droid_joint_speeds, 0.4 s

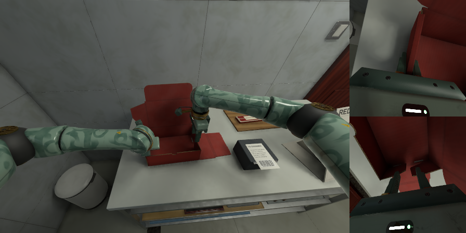R joints 91 29 -88 89 118 -107 1, 525 -132 884, -3 0 -100, 100 5 -3, 42. L joints 88 28 -102 108 73 -93 121, 515 94 825, 46 3 -89, 6 -100 -1, 9. Torso joints 273. Base. Head -4 41. Camera 173 -6 1316, 75 -6 -66, -8 -100 0

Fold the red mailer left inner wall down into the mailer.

[0.08, 0.04, 0.01, 0.03, 0.12, -0.08, -0.01, 0.48, 0.00, 0.00, 0.00, 0.00, 0.00, 0.00, 0.00, 0.92, 0.001, 0.000, 0.000, 0.000, 0.00, 0.00]
